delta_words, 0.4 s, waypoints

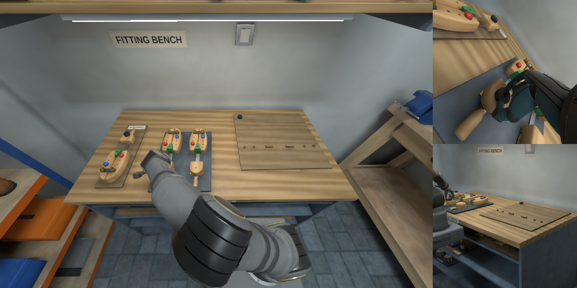R -223 571 350, 0 100 -2, -23 2 97, 14, tips 15 20 91, 14 57 91, 6 37 53. Base. Head 0 49. Camera 624, 0 76 65, 100 0 0

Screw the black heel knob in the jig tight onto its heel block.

R left 2 up 1 tipaway 1 cw 51 tipright 1 close 14t500508497i502491496m500500500
